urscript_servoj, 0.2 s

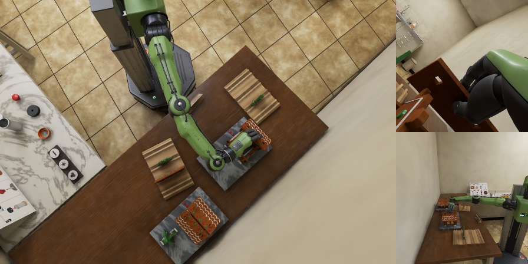R joints -7 90 27 85 69, 397 -692 152, 74 10 -67, 55 49 68, 3, tips 17 42 122, 22 61 123, 4 58 121, -12 70 122. Torso joints 536. Base. Camera 115 -810 1397, 3 15 -99, 98 -21 0
servoj([-0.1307, 1.5768, 0.4728, 1.4818, 1.2104])
rq_move(248)
set_thumb([0.017, 0.042, 0.122])
set_index([0.022, 0.061, 0.123])
set_middle([0.004, 0.058, 0.121])
set_ring([-0.012, 0.070, 0.122])
set_torso([0.536])
set_base([0.000, 0.000, 0.0000])

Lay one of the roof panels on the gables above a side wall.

servoj([-0.1382, 1.5692, 0.4540, 1.4955, 1.2047])
rq_move(255)
set_thumb([0.018, 0.055, 0.117])
set_index([0.021, 0.054, 0.120])
set_middle([0.005, 0.052, 0.118])
set_base([0.000, 0.000, -0.0002])
